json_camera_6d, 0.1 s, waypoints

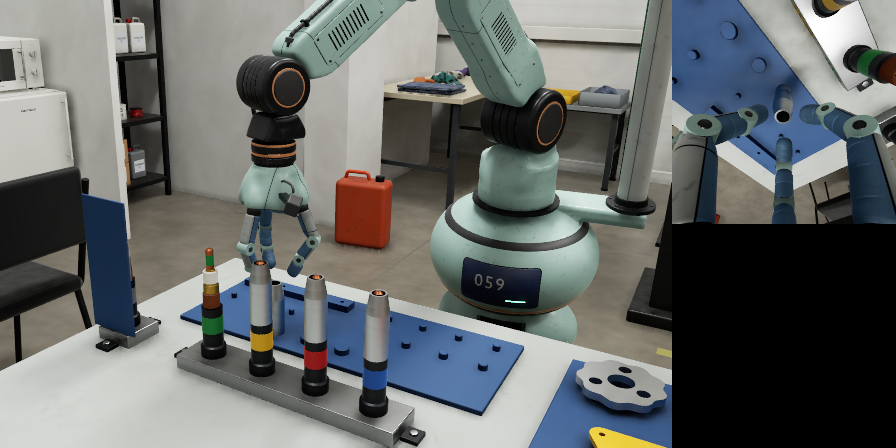R -86 59 935, -2 95 32, -99 -7 15, 36, tips 0 -26 146, 22 13 146, -22 13 146. Base. Camera 469, 2 -95 -32
{"arm": {"position": [-0.086, 0.059, 0.935], "rotation": [-0.163, 0.308, -0.937, -0.986, -0.071, 0.148], "gripper": 0.036, "thumb": [0.000, -0.026, 0.146], "index": [0.022, 0.013, 0.146], "middle": [-0.022, 0.013, 0.146]}, "base": [0.000, 0.000, 0.000]}

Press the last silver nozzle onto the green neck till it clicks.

{"arm": {"position": [-0.086, 0.064, 0.941], "rotation": [-0.159, 0.315, -0.936, -0.987, -0.070, 0.144], "gripper": 0.035, "thumb": [0.000, -0.026, 0.146], "index": [0.022, 0.013, 0.146], "middle": [-0.021, 0.012, 0.146]}, "base": [0.000, 0.000, 0.000]}
